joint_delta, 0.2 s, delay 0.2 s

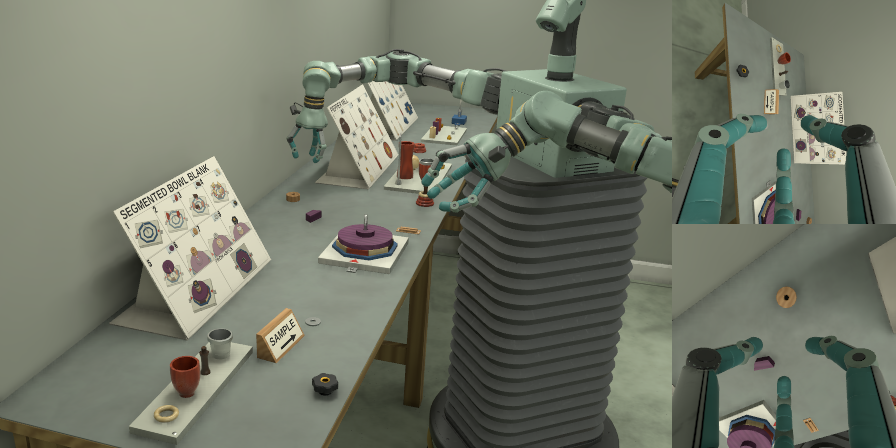R joints 102 69 -105 82 -121 100 -11, 499 -535 165, 9 -7 -99, -99 13 -10, 56, tips 0 -36 147, 31 18 146, -31 18 146. L joints 103 79 -84 129 -137 74 36, 524 350 341, 81 -11 -57, 58 6 81, 45, tips 0 30 146, 26 -16 147, -26 -16 147. Torso joints 361. Base. Camera 1123 1477 778, -31 -88 -37, -94 33 1

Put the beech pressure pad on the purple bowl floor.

R373461522323565350435501t500500500i500500500m500500500 L500500500500500500500501t500500500i500500500m500500500 B500500500
